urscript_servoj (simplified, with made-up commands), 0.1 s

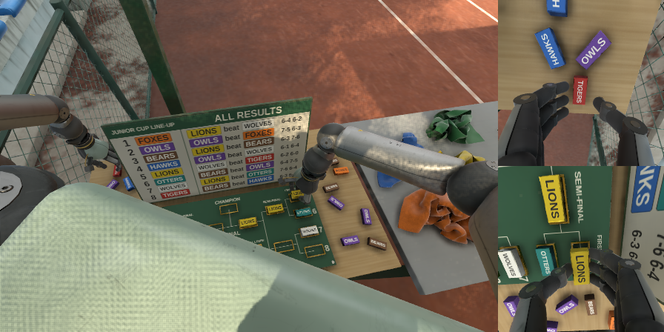R joints 67 16 -100 83 -70 -20 125, 468 -46 61, 0 0 -100, 86 51 0, 20, tips 0 -20 144, 23 18 146, 0 18 146, -23 18 146. L joints 65 82 -112 68 -44 12 22, 326 690 59, 0 0 -100, -49 87 0, 37, tips 0 28 145, 23 -27 147, 0 -26 146, -23 -26 147. Torso joints 929. Base. Head 20 60. Camera 117 26 798, 46 17 -87, 34 -94 0
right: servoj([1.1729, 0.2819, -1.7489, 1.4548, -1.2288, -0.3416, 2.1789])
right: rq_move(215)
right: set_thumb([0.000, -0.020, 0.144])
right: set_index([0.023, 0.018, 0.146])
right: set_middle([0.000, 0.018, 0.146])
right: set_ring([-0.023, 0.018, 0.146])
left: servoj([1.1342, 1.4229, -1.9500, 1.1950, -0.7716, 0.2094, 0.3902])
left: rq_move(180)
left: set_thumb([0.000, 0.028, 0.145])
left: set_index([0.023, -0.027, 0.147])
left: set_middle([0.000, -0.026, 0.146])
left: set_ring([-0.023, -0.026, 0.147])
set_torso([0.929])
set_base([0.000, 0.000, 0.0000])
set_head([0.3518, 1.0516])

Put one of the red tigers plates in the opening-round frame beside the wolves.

right: servoj([1.1720, 0.2815, -1.7494, 1.4515, -1.2269, -0.3413, 2.1756])
right: rq_move(245)
right: set_thumb([0.000, 0.005, 0.132])
right: set_index([0.023, 0.002, 0.140])
right: set_middle([0.000, 0.003, 0.141])
right: set_ring([-0.023, 0.003, 0.141])
left: servoj([1.1277, 1.4164, -1.9510, 1.1885, -0.7647, 0.2122, 0.3920])
left: rq_move(181)
left: set_index([0.023, -0.026, 0.147])
set_base([0.000, 0.000, 0.0002])
set_head([0.3498, 1.0500])
